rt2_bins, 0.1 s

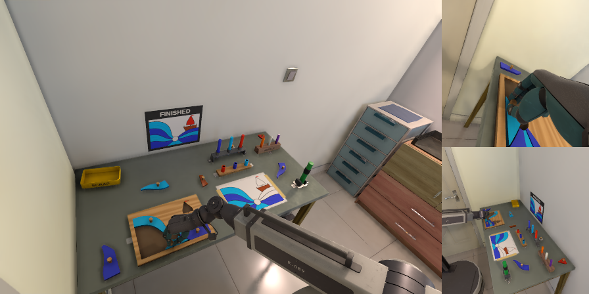R 405 465 35, -11 30 -95, 6 95 29, 7, tips 15 35 122, 23 57 121, 6 57 123, -8 30 68, -17 31 61. Base. Camera -16 466 851, 75 -22 -62, -18 -97 14

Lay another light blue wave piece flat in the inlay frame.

0 128 127 128 128 128 128 255 127 128 128 128 128 128 128 128 128 128 128 128 128 128 128 128 128 128
